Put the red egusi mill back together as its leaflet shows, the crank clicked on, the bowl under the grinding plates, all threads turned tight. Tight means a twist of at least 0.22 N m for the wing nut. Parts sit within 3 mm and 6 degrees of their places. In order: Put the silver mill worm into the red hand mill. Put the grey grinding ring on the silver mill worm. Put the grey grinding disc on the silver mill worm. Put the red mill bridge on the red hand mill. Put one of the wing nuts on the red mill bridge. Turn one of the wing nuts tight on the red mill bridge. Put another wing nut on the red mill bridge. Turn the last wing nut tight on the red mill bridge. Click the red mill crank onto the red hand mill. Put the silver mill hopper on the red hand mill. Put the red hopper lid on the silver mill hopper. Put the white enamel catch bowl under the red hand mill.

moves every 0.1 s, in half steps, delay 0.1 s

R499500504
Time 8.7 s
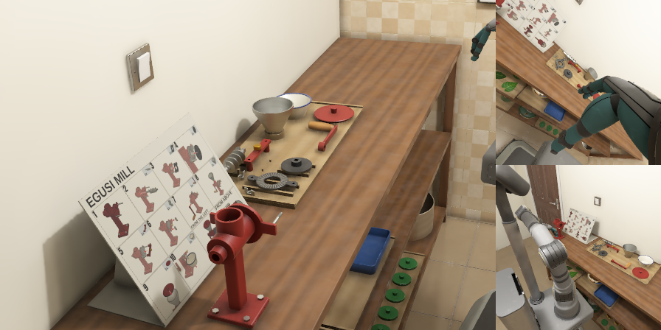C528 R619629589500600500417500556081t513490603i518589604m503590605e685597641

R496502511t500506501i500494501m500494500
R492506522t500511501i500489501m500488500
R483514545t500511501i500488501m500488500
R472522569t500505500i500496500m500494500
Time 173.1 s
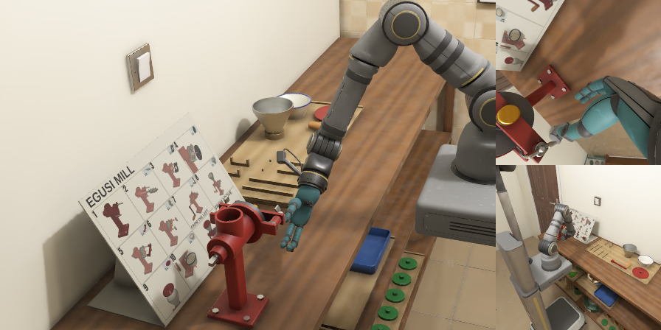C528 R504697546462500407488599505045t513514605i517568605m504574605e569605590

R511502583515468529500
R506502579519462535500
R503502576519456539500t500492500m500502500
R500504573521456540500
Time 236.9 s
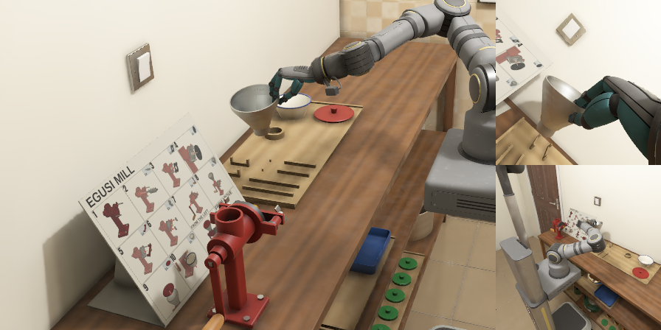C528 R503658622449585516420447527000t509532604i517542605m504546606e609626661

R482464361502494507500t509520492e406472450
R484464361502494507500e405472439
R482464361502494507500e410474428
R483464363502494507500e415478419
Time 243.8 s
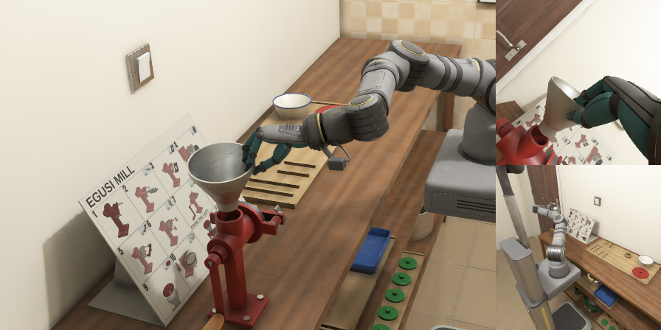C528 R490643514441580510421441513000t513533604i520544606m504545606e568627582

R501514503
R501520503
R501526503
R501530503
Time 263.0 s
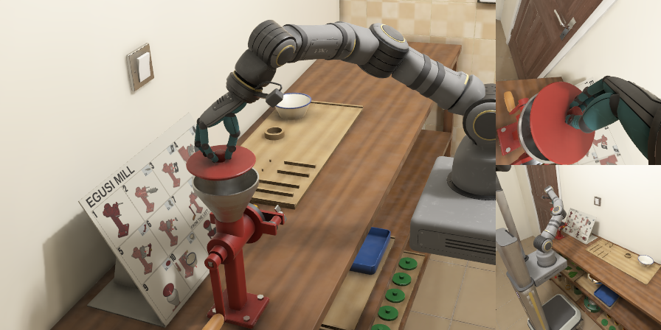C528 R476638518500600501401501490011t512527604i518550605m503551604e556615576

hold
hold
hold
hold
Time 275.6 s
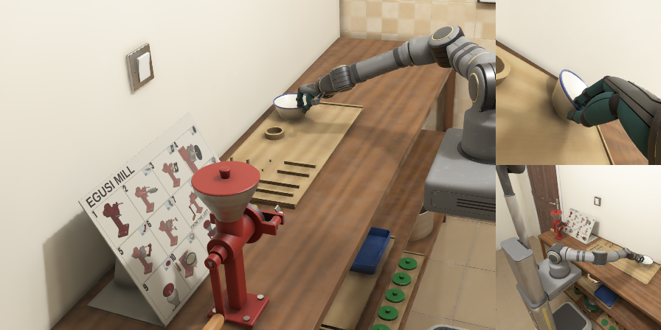C528 R526714734480594527446466577001t513535604i518546605m504550605e616649669

Rm500496499
Ri500489495
hold
hold
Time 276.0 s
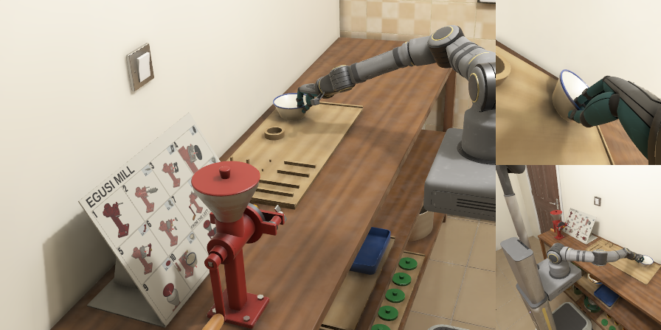C528 R525714734480594528446466577000t513535604i517545605m503548604e616649669

hold
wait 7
R500496500
R500490500
R500476496500498500500
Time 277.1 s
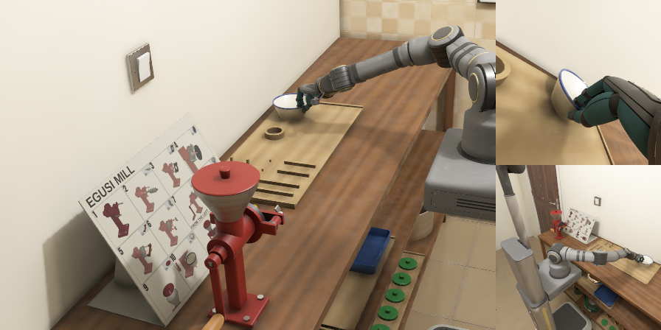C528 R525714734480594528446466577000t513535604i518545605m503548604e616649669

R500456489500496500500
R497440473502492501500
R496430449501484503500e537450497
R492434420500474506500t503513495i499490496m500496497e551452496
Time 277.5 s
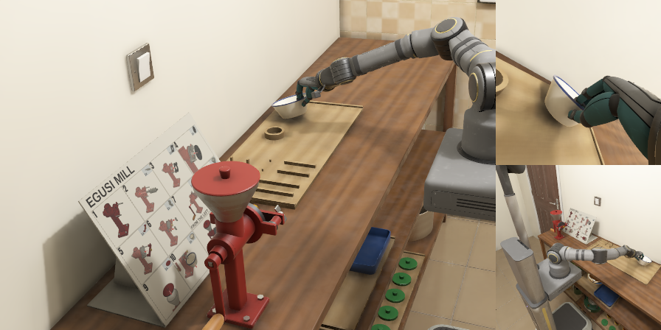C528 R525705730478594527442465574000t512536603i518545605m503549605e619642669

R490444391499464508500e562460495
R487458369500458511500e562470493
R486468356500454511500e560484495
R485478351500454511500e553498494
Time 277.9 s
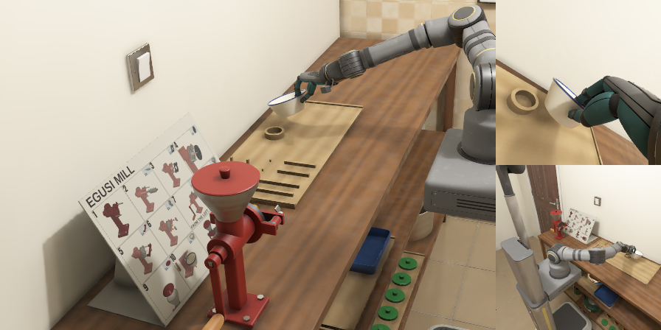C528 R523697709467592521429461559000t513536603i518546605m503549604e630636668

R484482349498452510500e544506497
R484490349498452510500
R484496349498450512500
R484500349500450513500
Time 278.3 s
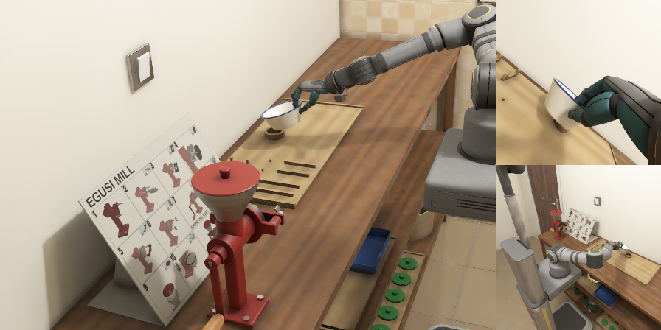C528 R520694682457590511418457537000t513536603i518546605m503549604e636638667

R482504348500450513500e509538504
R482504348500452511500e500542506
R482504350500452511500
R482504350500452513500
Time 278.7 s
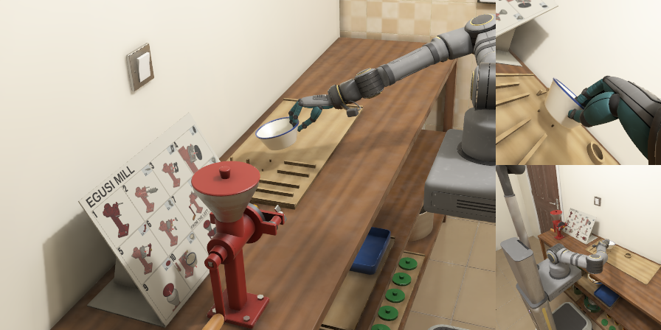C528 R517695658451587499414452515000t513536603i518546605m503549604e637643668

R483508351498452512500
R483508351498452512500
R483508351500452511500
R483510353500452511500
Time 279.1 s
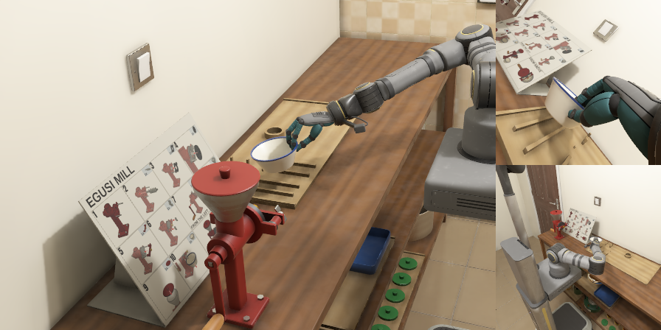C528 R514696628447583482418445487000t513536603i518546605m503549604e630651669

R483512353500452511500
R482516354498452510500t502511495i499488495m501494497
R482522354500452511500
R482528354500452511500
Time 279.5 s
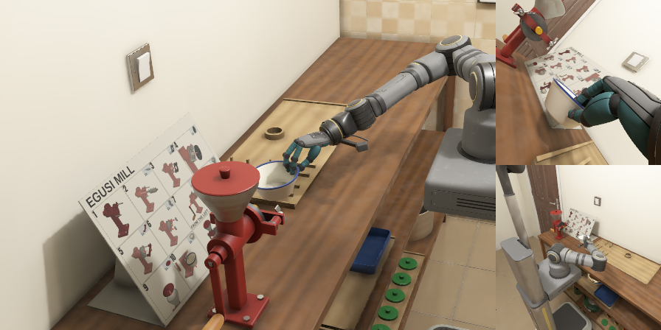C528 R511699605449580469427441467000t513536603i519546605m504549604e620656669

R482534354500454513500
R483536363498456510500
R486536379498462510500
R489528404500468506500
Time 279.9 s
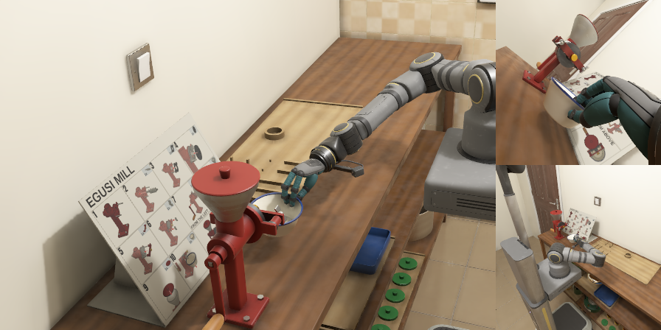C528 R508705577456577454444436447000t513535603i519545605m504549604e600666662

R492520431500478506500
R495512457500486504500
hold
hold
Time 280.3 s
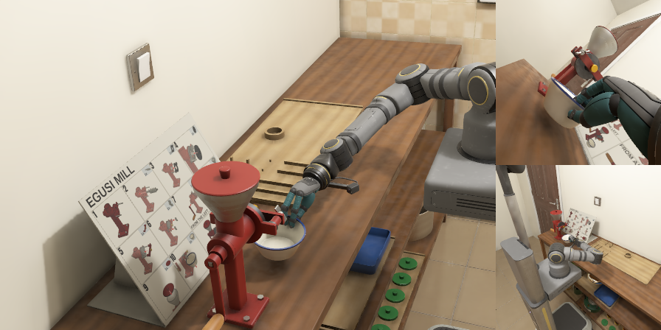C528 R507708566459576449452435441000t513535603i519545605m504549604e593669658

hold
hold
hold
Rt503512495
R500498504
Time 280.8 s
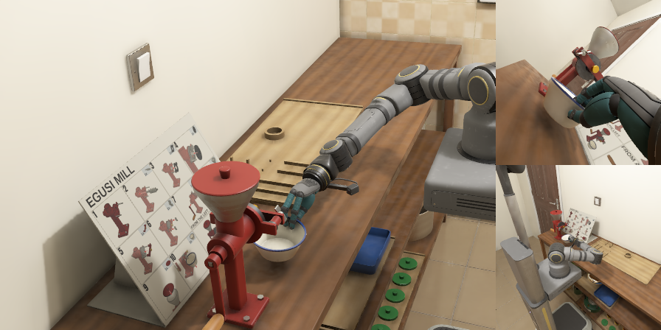C528 R507708567459576449452435441000t513535603i519545605m504548604e593669658

hold
hold
hold
R498500495
R492504488
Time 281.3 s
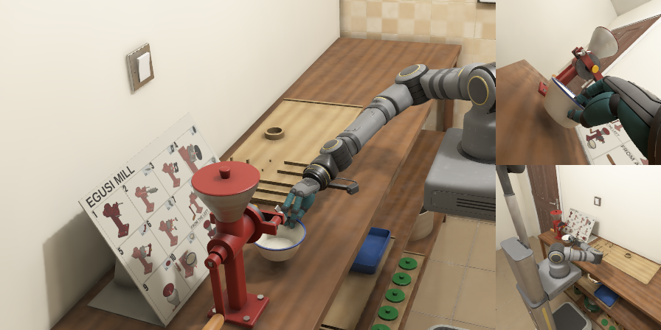C528 R507708567459576449452435441000t514535603i519545605m504548604e593669658

R482508478497500501500
R477512470
R470516461495500502500
R466518453
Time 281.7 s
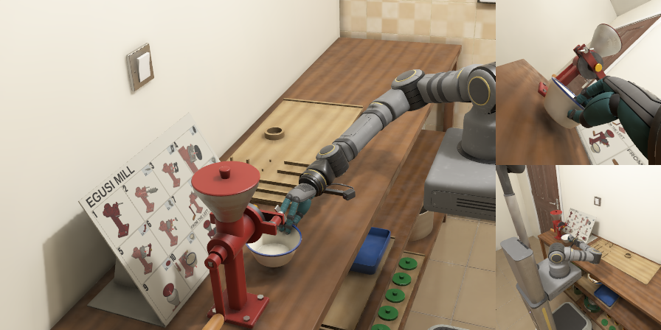C528 R504710563458575449453434442000t514535603i519545605m504548604e590672655

R465520451495500502500
R466520455497500503500
R473520464
R478516473
